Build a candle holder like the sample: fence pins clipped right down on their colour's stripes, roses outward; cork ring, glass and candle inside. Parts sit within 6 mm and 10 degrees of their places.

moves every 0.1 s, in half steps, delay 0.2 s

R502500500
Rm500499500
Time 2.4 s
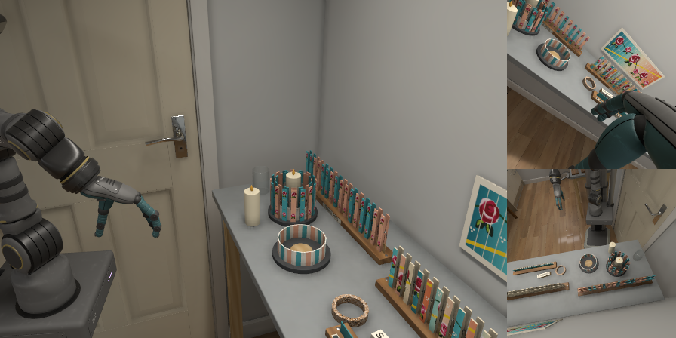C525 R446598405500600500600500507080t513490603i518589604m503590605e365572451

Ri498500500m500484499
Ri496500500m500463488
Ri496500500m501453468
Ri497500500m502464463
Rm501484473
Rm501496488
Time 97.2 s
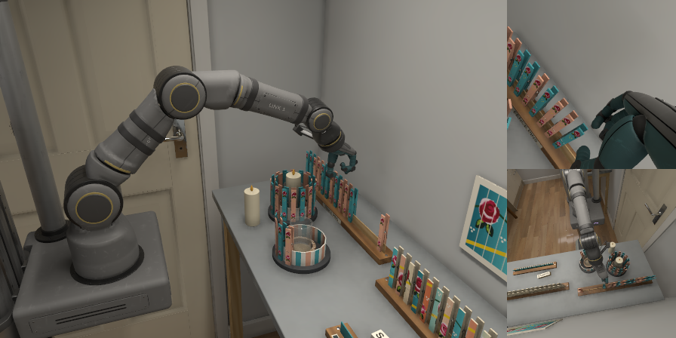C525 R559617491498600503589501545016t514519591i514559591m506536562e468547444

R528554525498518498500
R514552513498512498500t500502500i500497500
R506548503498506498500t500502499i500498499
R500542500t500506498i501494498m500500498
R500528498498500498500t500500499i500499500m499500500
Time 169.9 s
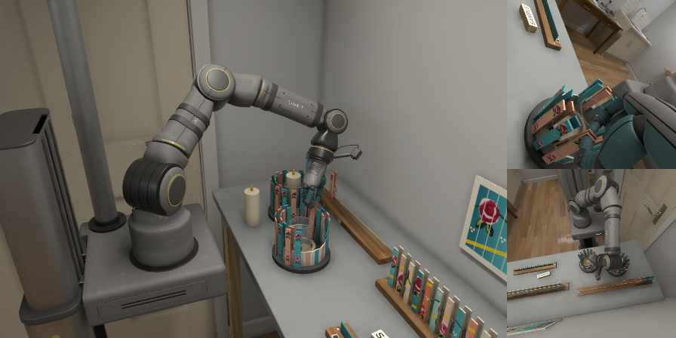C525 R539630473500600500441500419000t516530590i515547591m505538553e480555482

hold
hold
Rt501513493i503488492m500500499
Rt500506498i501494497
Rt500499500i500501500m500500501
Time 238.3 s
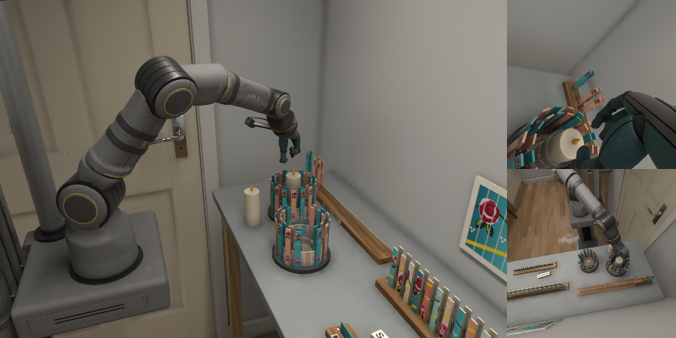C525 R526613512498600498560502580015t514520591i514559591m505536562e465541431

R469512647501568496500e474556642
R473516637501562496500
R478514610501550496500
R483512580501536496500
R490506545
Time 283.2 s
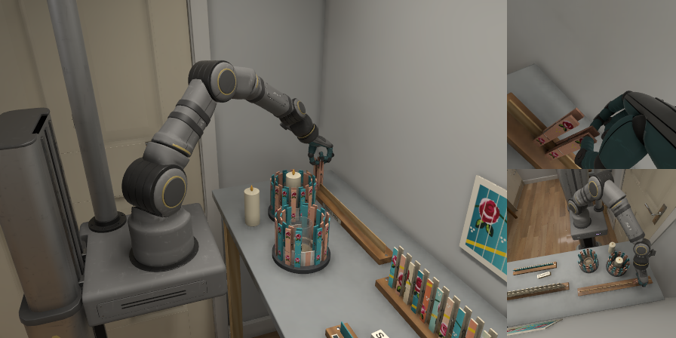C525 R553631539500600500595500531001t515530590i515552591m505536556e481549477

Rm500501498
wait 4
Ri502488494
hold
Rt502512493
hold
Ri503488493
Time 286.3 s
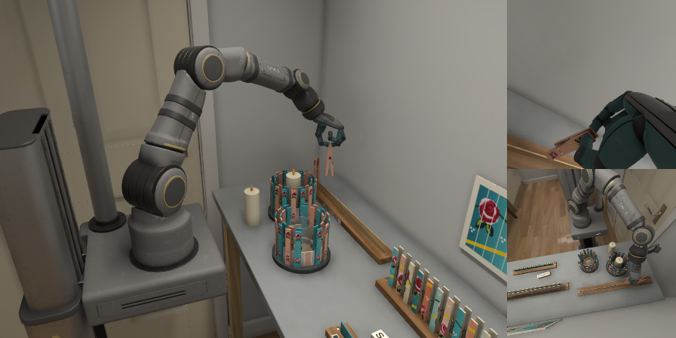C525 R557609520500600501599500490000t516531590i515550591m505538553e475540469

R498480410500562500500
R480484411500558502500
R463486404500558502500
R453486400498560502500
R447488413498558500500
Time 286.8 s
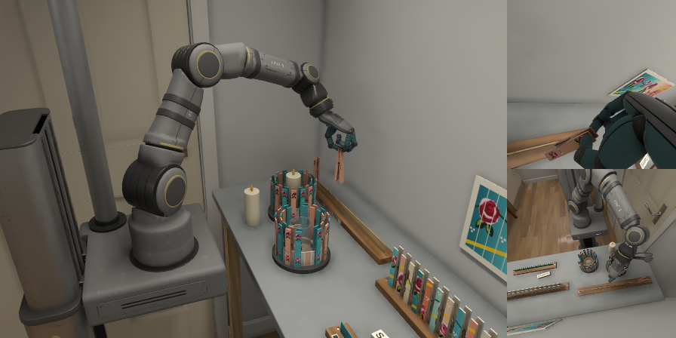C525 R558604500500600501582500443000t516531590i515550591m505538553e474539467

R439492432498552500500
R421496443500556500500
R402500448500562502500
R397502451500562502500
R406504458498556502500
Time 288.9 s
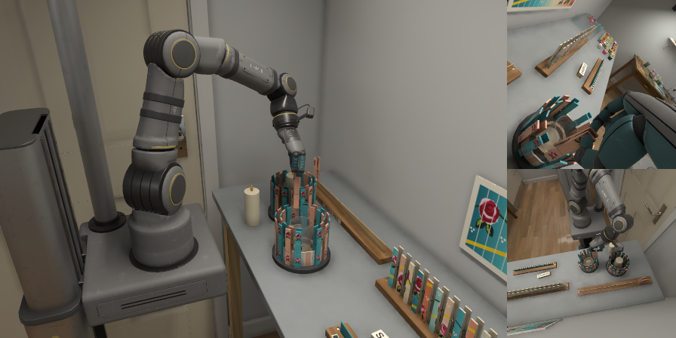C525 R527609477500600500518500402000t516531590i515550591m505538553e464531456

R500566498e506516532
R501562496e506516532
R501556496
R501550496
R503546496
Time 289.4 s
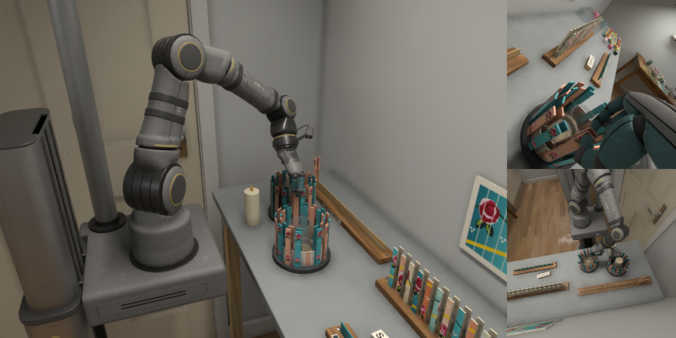C525 R527623477500600500518500402000t516531590i515550591m505538553e466534462

R502540498
R502530498
R500520498
hold
hold
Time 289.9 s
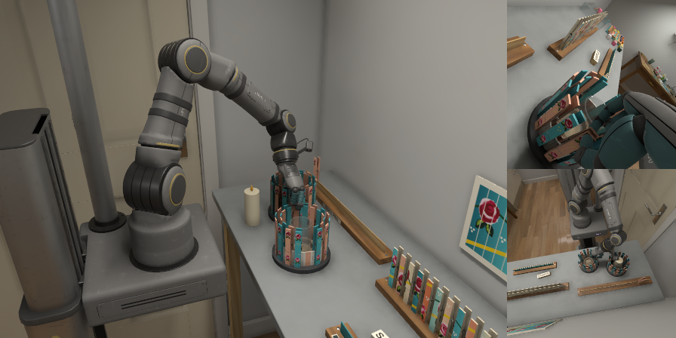C525 R528631476500600500518500402000t516531590i515550591m505538553e468537467

hold
hold
Rt500506497i501494498
Rt500500501i500499500
Rt500499500i500501500
Rt500499499i500500499
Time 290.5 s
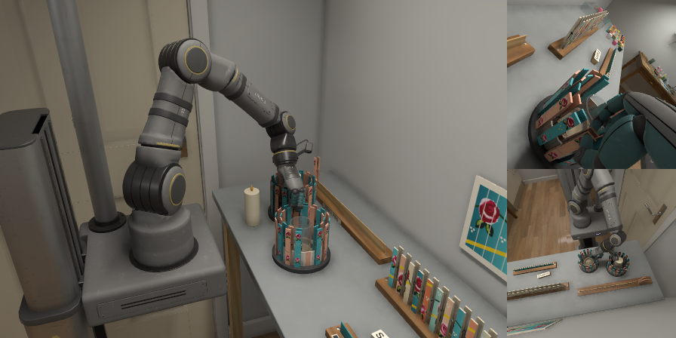C525 R527632476500600500518500402001t516531590i515551592m505538553e468537468

Rt501499499i500500499
R500498498t501498499i500501499
R500484498t499491501i499507500m500499504
R502468500t498490501i499508500m500499506
R503452505500494500500t498493501i499506500m500499507
R508444514500484500500t499498499i500501500m500500505
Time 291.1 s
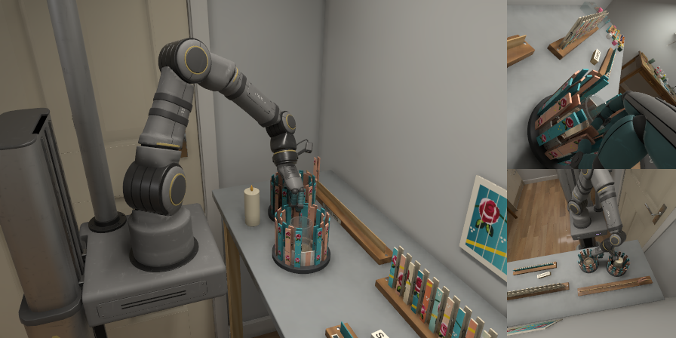C525 R527631476500600500518500402011t516524591i514557591m505537555e468537467

R518440538500464500500m500500504
R529438564500446500500
R538442592500430500500i500499500
R545448610500420500500
R547460622500414500500
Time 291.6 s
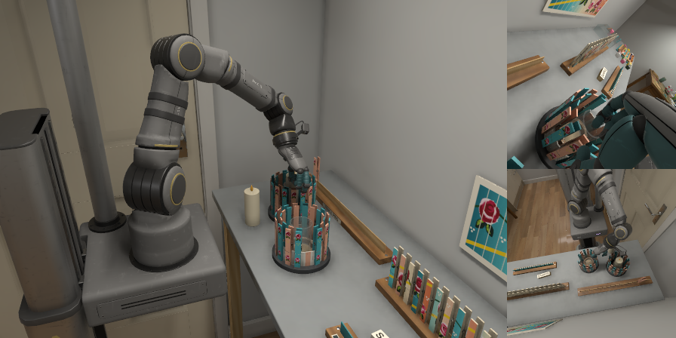C525 R530620483500600500538500408016t514519590i514560591m505536562e465534463

R548472629502412498500
R547488631502410498500
R547500633502410498500
R545514632500410500500
R543526634502412500500
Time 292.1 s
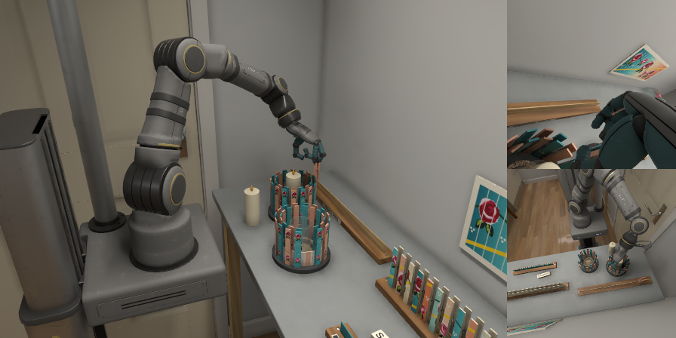C525 R540613508500600500584500446015t514520590i514559591m505536562e466536467

R543536632502412500500
R542542628502414498500
R536546612502422498500
R528548591502434498500
R520548559504454501500
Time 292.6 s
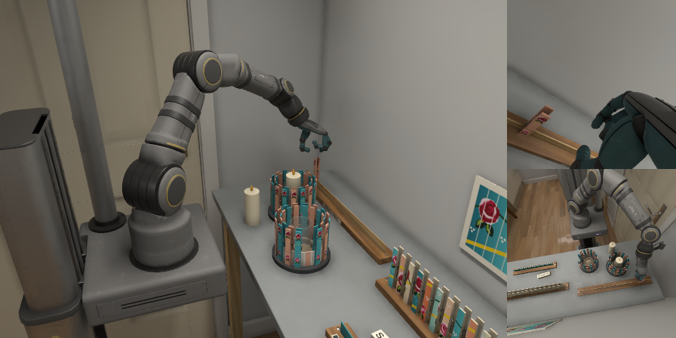C525 R548619536500600499600500505015t514520590i514559591m505536562e473544475

R510550532504472501500t500502500i500498500
R504546511502486500500t500503499i500497499
R502542502t500501500i500498500
R500528498t500503499i500497499
Rt500507498i501493498m500500498
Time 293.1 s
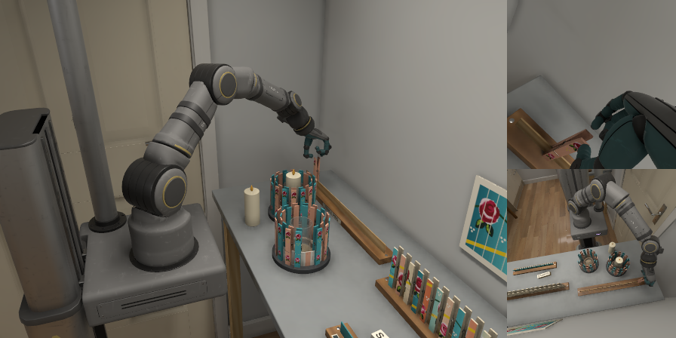C525 R551629546500600500595500531013t514521590i514557591m505536562e481552478

Rt500500501i500499500m500501500
Ri500502501m500500501
Ri499504502
hold
Ri500501500
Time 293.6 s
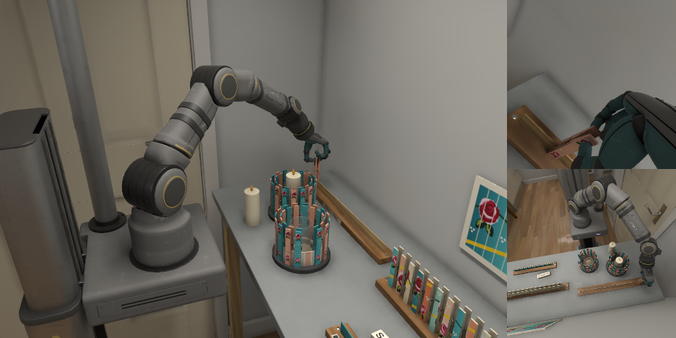C525 R551631546500600500595500532010t514523590i515556591m505536562e481553479

Rt501505500i501495500
R503496496
Rt500504500i500495500
Rt500502500i500500499
Ri500501500
Rt500501500
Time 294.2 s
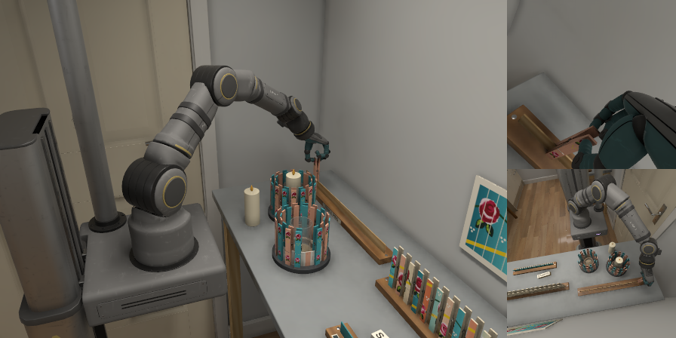C525 R551631546500600500595500532005t515527591i515553592m505536563e481553479

Rt500502500
Rt500503500
Rt500501500
Rt500503498i500494498m500500499
Rt501508495i502490495m500500497
Rt502512493i503487493
Rt501512493m500500497
Ri502488493m500500497
Rt501512494i500488494
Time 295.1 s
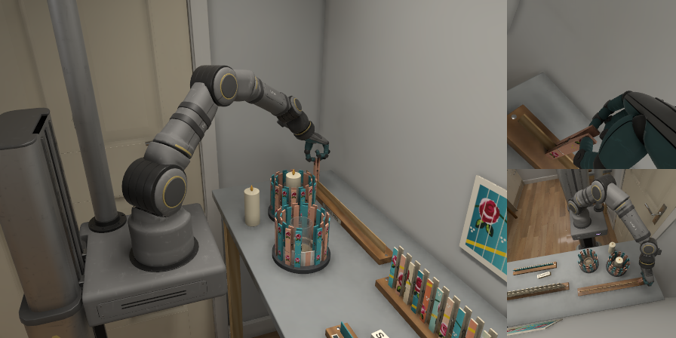C525 R551631546500600500595500532002t515529590i517552591m505536560e481553479

Rm500500497
hold
hold
Rt502512493m500500498
hold
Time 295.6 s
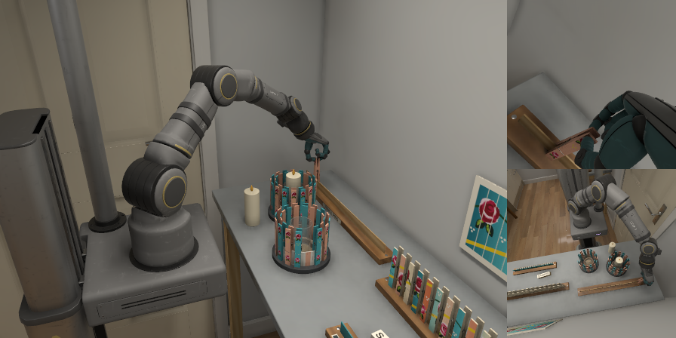C525 R551631546500600500595500532001t515530590i515551591m506536556e481553479

R500496498
R500484498m500501498
R500464498
R500436498
R501416496
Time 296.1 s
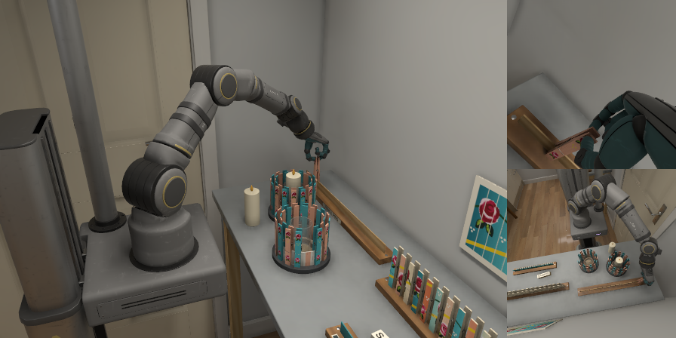C525 R551630546500600500595500532001t515530590i515551591m506537553e481552479

R506416481502494500500
R509428461500490500500
R515448442500484500500
R517460430500480500500
R523468409500470500500
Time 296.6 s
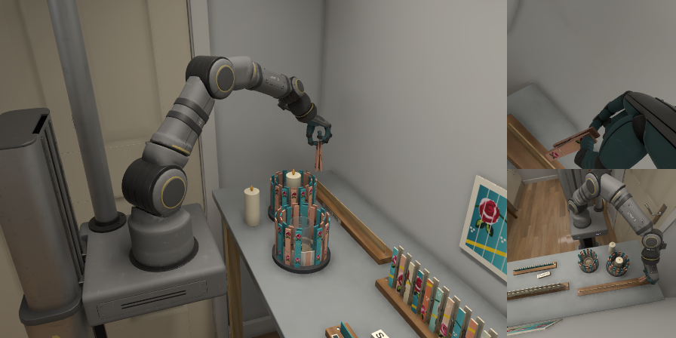C525 R552615542500600500594500535001t515530590i515551591m506537553e480547474

R529472387500462502500
R534474368500456502500
R538474357500452500500
R539474353500450500500
R536474356500450500500
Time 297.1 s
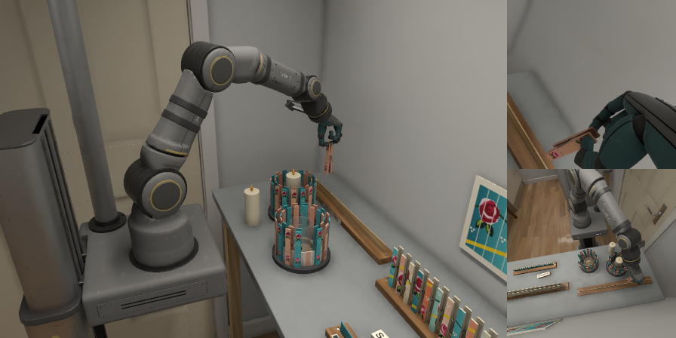C525 R557609522500600500583500555001t515530590i515551591m506537553e481538458

R531476374500456500500
R522480392500460500500
R507486396500460500500
R492490389500458500500
R481490370500452500500
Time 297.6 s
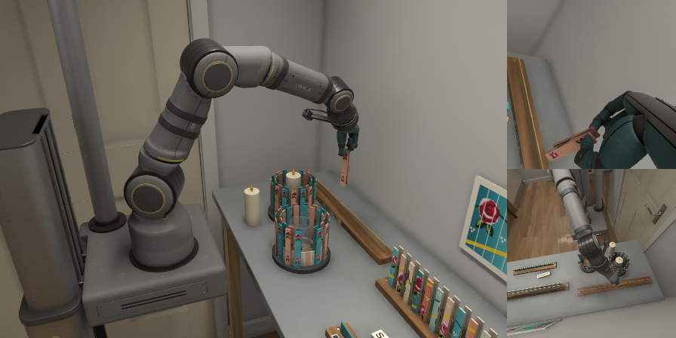C525 R563605496500600500562500579001t515530590i515551591m506537553e483535439

R475490359500446500500
R473490357500444500500
R472492363500444500500
R468494386500452500500
R459496413500460502500
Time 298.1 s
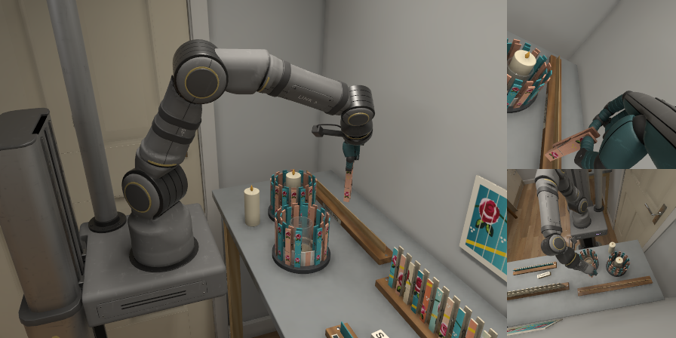C525 R559603470500600500531500595001t515530590i515551591m506537553e481534428

R435500433498458502500
R411502443498454502500
R403504450500456502500
R410504457500462502500
R428510469500474502500
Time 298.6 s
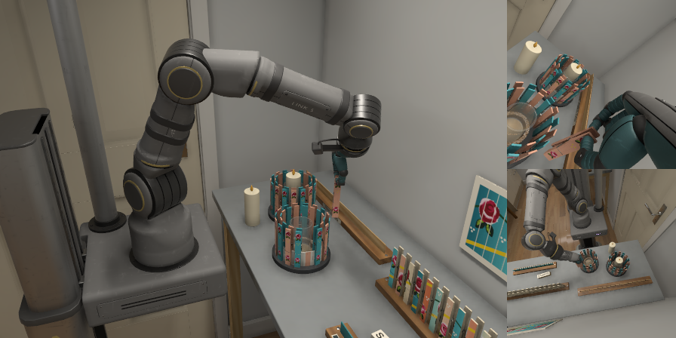C525 R547602453501600500499500600001t515530590i515551591m506537553e476533423

R447512478498482502500
R468510488
hold
hold
hold
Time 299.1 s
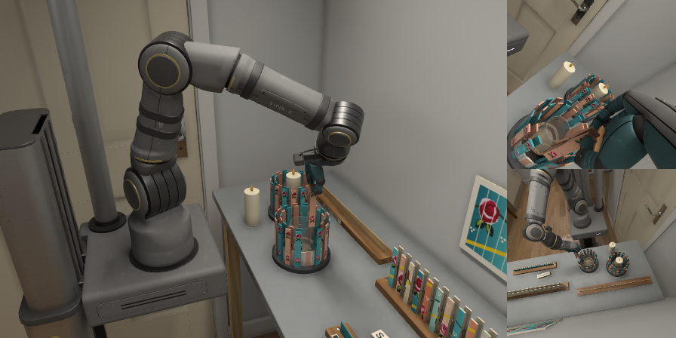C525 R534604448500600500484500599001t515530590i515551591m506537553e469530426

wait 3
R502500502
hold
hold
R500504498
R498508498
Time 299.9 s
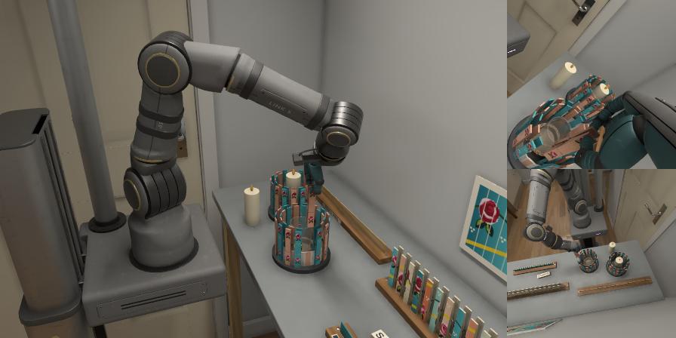C525 R534604448500600500483500599001t515530590i515551591m506537553e469530427

R499516496
R498526498
R500544498
R500560500
R500568500
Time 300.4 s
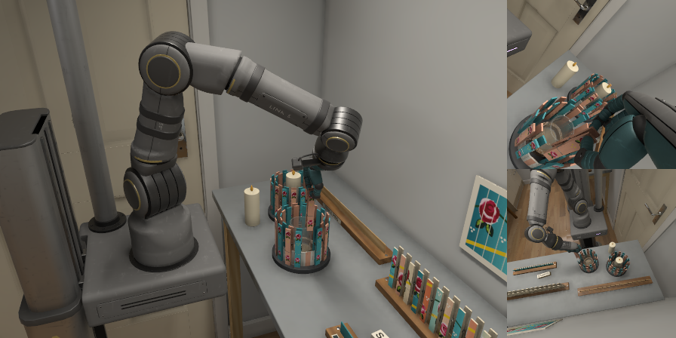C525 R533607447500600500484500599001t515530590i515551591m506537553e469530426

R500570500
R500566500500500498500
R500562500
R502556500
R502552500
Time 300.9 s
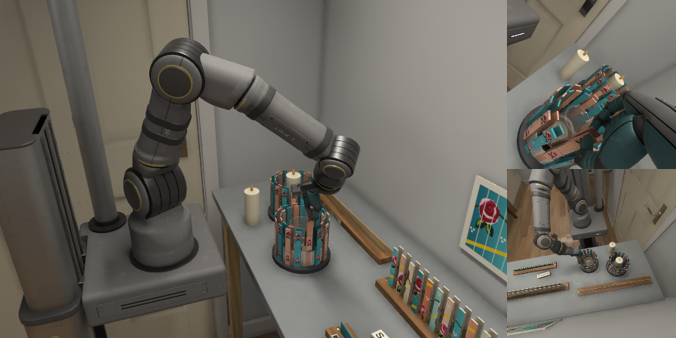C525 R533621447500600500483500599001t515530590i515551591m506537553e474532422

R500546500
R500540502
R500530502t501511494i502488493
R502520500
hold
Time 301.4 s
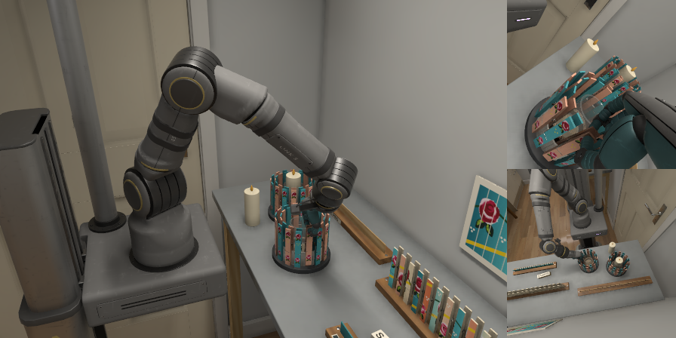C525 R533631447500600500483500599001t515530590i515551591m506537553e479536418

hold
hold
Rt501509496i502491495
Rt500503499i500497499
Rt500499500i500501500
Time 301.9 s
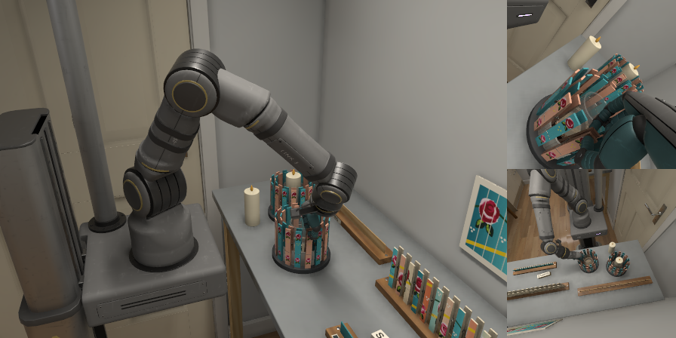C525 R534632447500600500483500599001t515530590i515550591m506537553e480536417

Rt500499500
Rt500500499i500501499
R500498502t500499499i500502499
R500482502t500495500i499506500m500500501
R499464504t500499501i500498501m500499510
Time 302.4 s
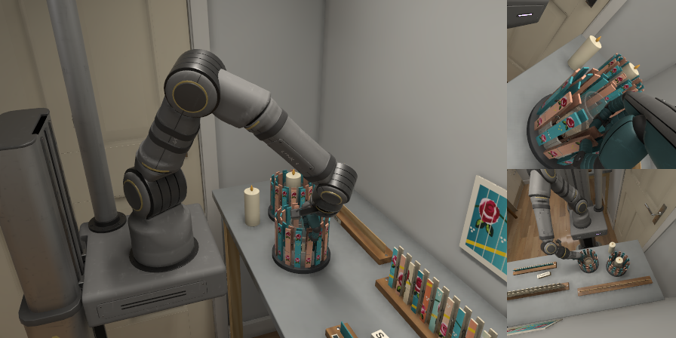C525 R534633447500600500483500599005t515527590i515553591m506537553e480537417

R491446515500496500500
R479440535500492500500t499500500
R457444569500484500500t500499500i501495500
R435454602502480502500i501495500
R420466626502476502500i500495500
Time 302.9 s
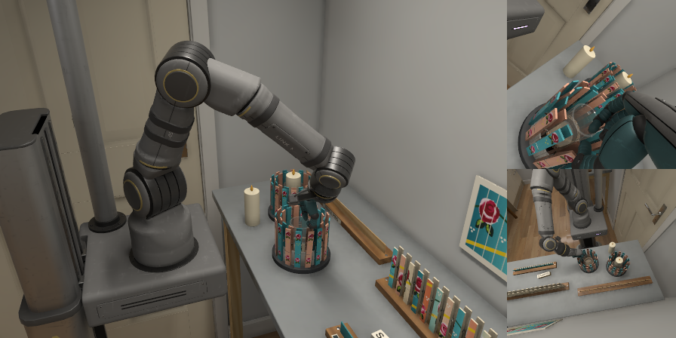C525 R532624451501600500481500598006t514525591i515551592m506536562e476534421

R412476636500476502500i500495500
R409486640500476500500i501495499
R409494640500478500500t500506497i501495497m500500499
R410504636502478500500t500503500i500498500m499500500
R418512627502480500500t500505500
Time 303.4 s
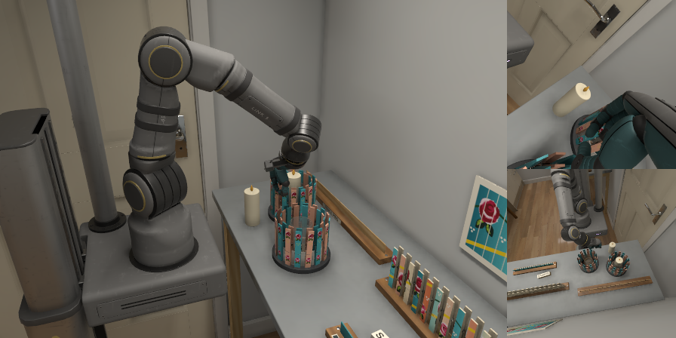C525 R515618476500600500465501594003t515524591i516544592m506536563e465528434

R435518602502484500500t500504501i500500501
R455518571502488500500t500505500e532506490
R474514540t500505500e528506489
Rt500505500
Rt500505500
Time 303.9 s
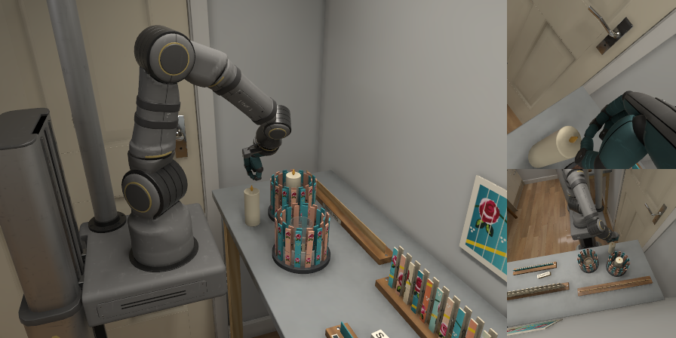C525 R501621498500600500454501589000t515531591i516543592m505536562e464528438

Rt500502499i500497499m501500499
Rt500502498i500497498m501500498
Rm500500497
Rt501501499i500499500m500500498
Rt501496505i498509509m499500508
Rt497479514i498526515m499510530
Rt497464513i501538512m498534542
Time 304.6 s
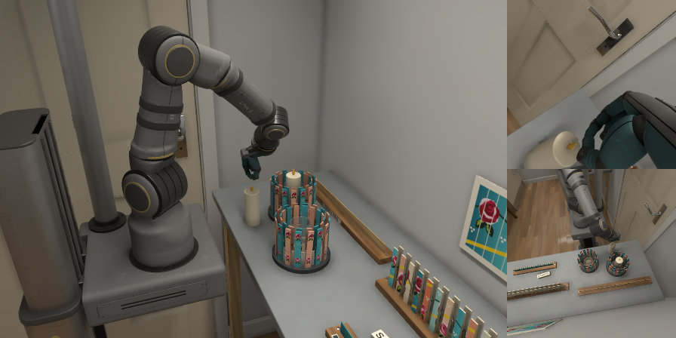C525 R500622500500600500454500589000t515533591i516543592m505536560e466529437

Rt498465507i502532504m499547535
Rt501475500i502520498m499538516
Rt501487499i502510498m500521503
Rt500494499i502506499m500513500
hold
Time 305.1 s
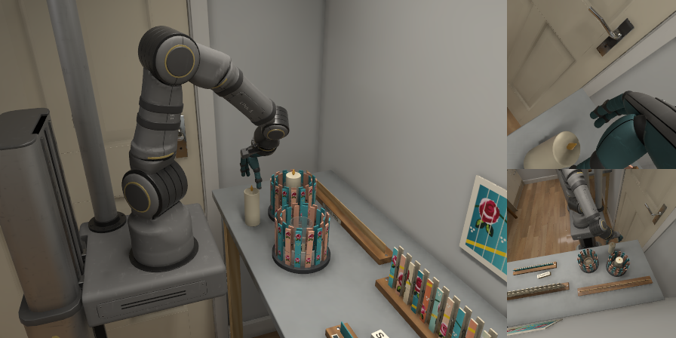C525 R500622500500600500454500589076t513494604i516585605m503580606e466529437

hold
R500506498t500505501i500495501m500493499
R501516496t500511501i500490500m500488499
R501534494t500508501i500490500
R501548494t500505500m500495500
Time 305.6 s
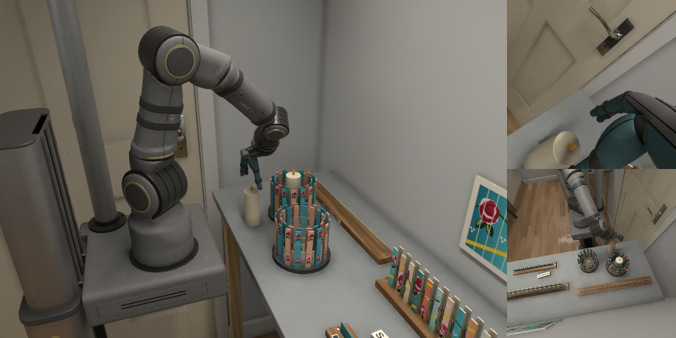C525 R500622500500600500454500589079t513493604i518584606m503585605e466529437

R501552496t500504500m500497500
R502548498t500503500
R500536500t500508500i500496500m500496500
R500526500t500504500i500497500
R500516500t500504500i500495500m500495500
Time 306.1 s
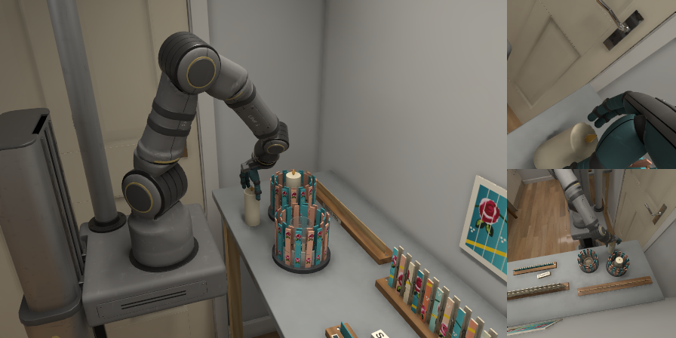C525 R500631499500600500454500589061t513502605i518576605m503576605e476531434

R500508498500500502500t500504500i500495500m500495500
R502502498i500495500m500495500
Rt500504500i500495500m500495500
Rt500504500i500495500m500495500
Rt500504500i500495500m500495500
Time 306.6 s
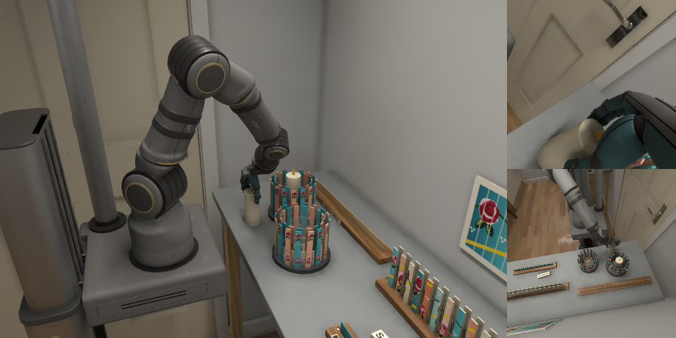C525 R500634499500600500454500589047t513509605i517568605m504569605e480533433

Rt500504500i500495500m500495500
Rt500504500i500498500m500495500
Rt500499500i500501500m500498500
Rt500506499i500496499
Rt500513498i500491499m500497499
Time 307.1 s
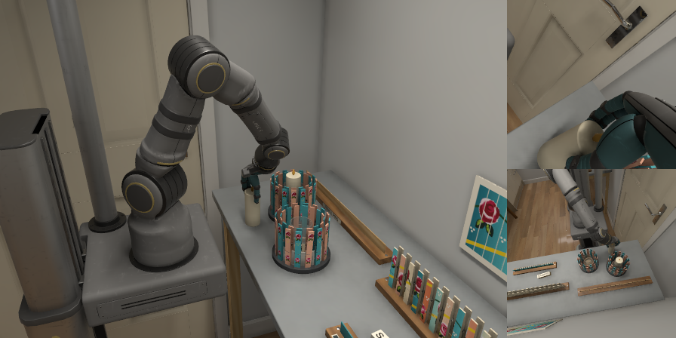C525 R500634499499600500454500589039t513512605i517564605m504563605e480533433

Rt501518497i500489498m500495499
Rt501516497m500495498
Rt501517497i499488498m500493498
hold
hold
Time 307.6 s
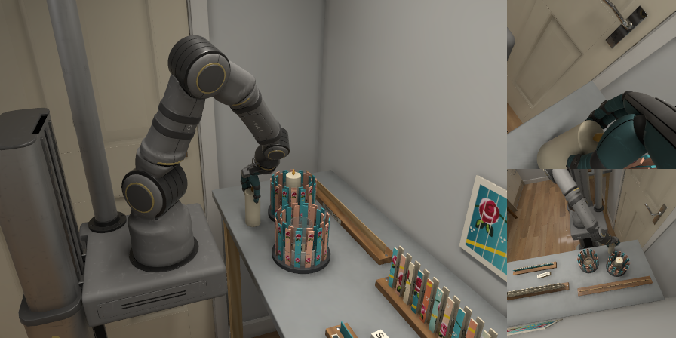C525 R500634499500600500454500589036t513514604i518562605m503563605e480533433

R500482500
R503462496
R511424486
R521396471
R535374455
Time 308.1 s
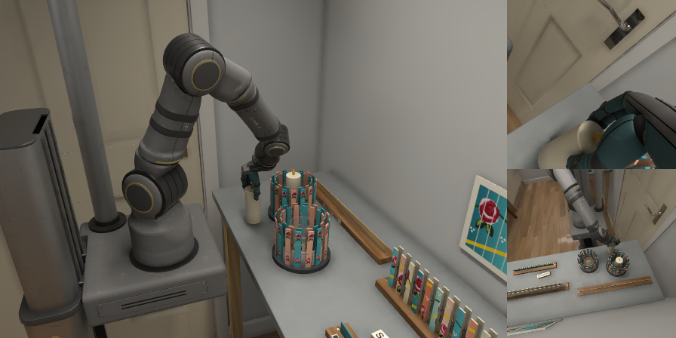C525 R500631499500600500454500589036t513513604i517562606m503563605e478532433

R547368442500498500500
R562372428
R575386414
R588412398
R594440385
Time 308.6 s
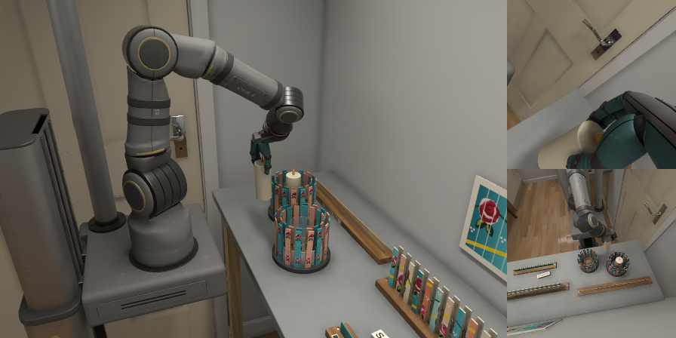C525 R508606489500600501453500588036t513513604i517562606m503563605e457527442

R595478379
R588510386
R567532413
R545538443
R521528471
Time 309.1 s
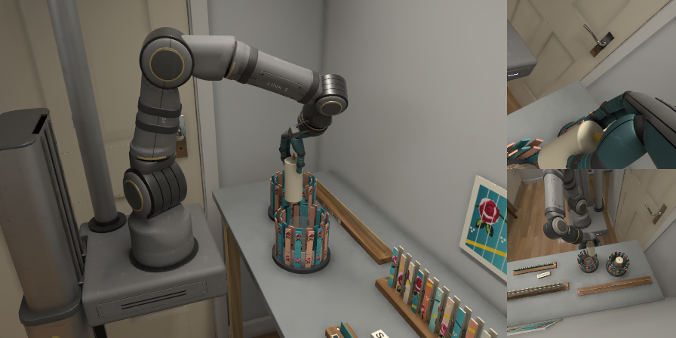C525 R526598467499600501453499588036t513513604i517562606m503563605e467529432

hold
R503504496
hold
hold
hold
R496506499
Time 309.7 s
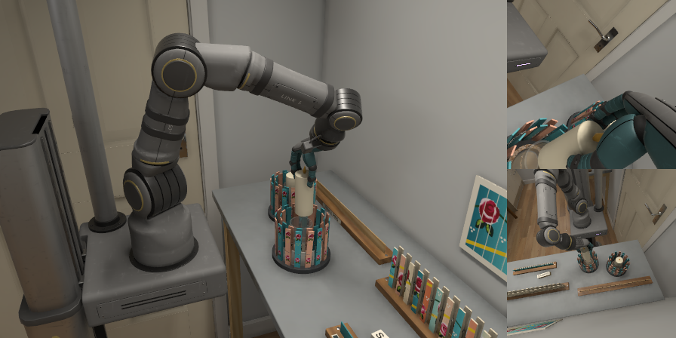C525 R530603461500600500453500588036t513513604i517562606m503563605e473531426

R492514499
R492532499
R496550499
R498564500
R500574500
R500576500
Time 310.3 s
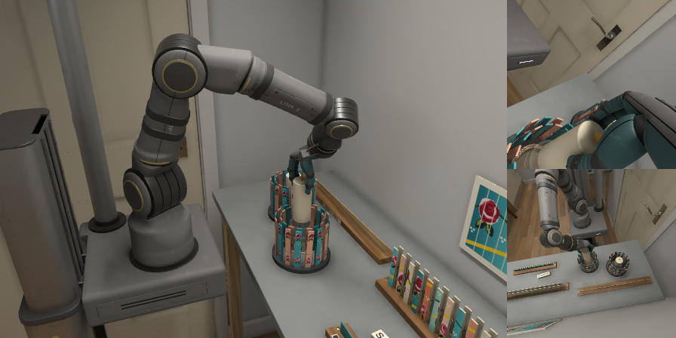C525 R529608461500600500453500588036t513513604i517562606m503563605e473531426

R500576500
R500566500
R500554500
R500538500
R502526500
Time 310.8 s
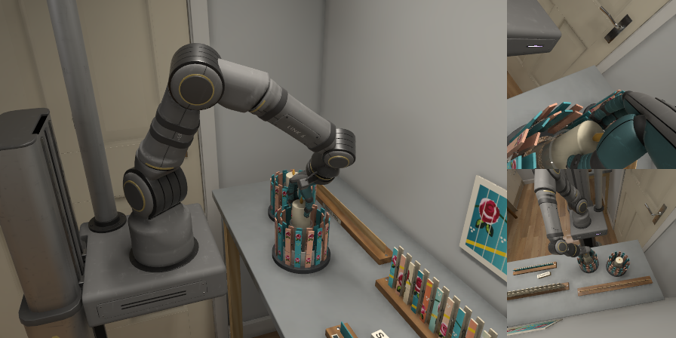C525 R529623461499600500453499588036t513513604i517562606m503563605e480535422

R500516500
hold
hold
hold
Rt501509499i500494499m500497499
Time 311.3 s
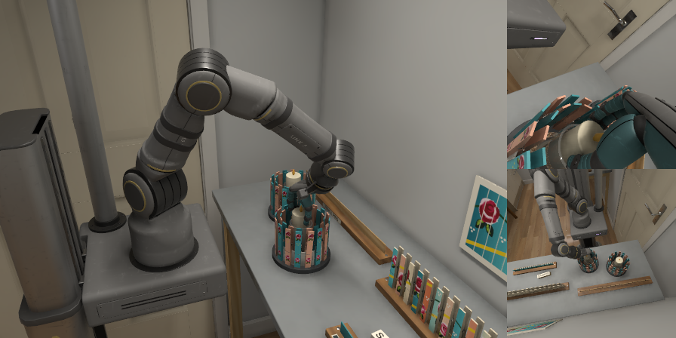C525 R529628461500600500453500588036t513513604i517562606m503563605e483537420

R502500498t501500500i500500501m500499500
Rt500499500i500501500m500501500
Rt500499500i500502500m500502500
Rt500498500i500502499m500503500
R500500500t500498500i500503500m500503500
Rt500495500i500507500m500506500
R500496500t500497500i500506500
